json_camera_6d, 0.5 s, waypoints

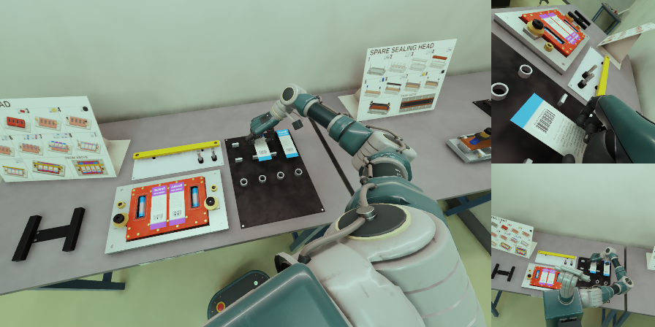R 57 -81 779, -2 56 83, -97 17 -14, 26, tips 16 18 107, 16 76 108, 6 44 67, -10 41 60, -21 41 54. Base. Head -30 56. Camera 1541, 0 -55 -83
{"arm": {"position": [0.057, -0.081, 0.779], "rotation": [0.223, 0.812, -0.540, -0.975, 0.174, -0.140], "gripper": 0.026, "thumb": [0.016, 0.018, 0.107], "index": [0.016, 0.076, 0.108], "middle": [0.006, 0.044, 0.067], "ring": [-0.010, 0.041, 0.060], "little": [-0.021, 0.041, 0.054]}, "base": [0.000, 0.000, 0.000], "head": [-0.521, 0.979]}

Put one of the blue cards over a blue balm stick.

{"arm": {"position": [-0.104, -0.005, 0.713], "rotation": [0.222, 0.819, -0.530, -0.975, 0.176, -0.136], "gripper": 0.012, "thumb": [0.016, 0.021, 0.106], "index": [0.016, 0.073, 0.107], "middle": [0.006, 0.044, 0.067], "ring": [-0.010, 0.041, 0.060], "little": [-0.021, 0.041, 0.054]}, "base": [0.000, 0.000, 0.000], "head": [-0.518, 0.977]}
